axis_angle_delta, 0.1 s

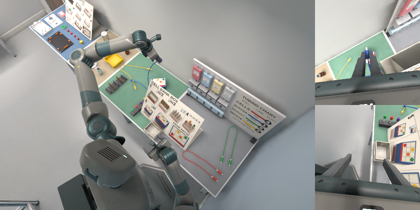R 251 183 963, -10 62 -78, 97 23 5, 104. L 550 556 1177, 39 3 -92, -7 -99 -7, 13. Camera 190 -171 2148, 17 42 -89, 85 -52 -8

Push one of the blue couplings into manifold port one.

right position: 0.0 0.0 0.0
left position: 2.5 -4.9 -6.7; rotation: -0.16 0.31 0.94 5.9; gripper: 0.0
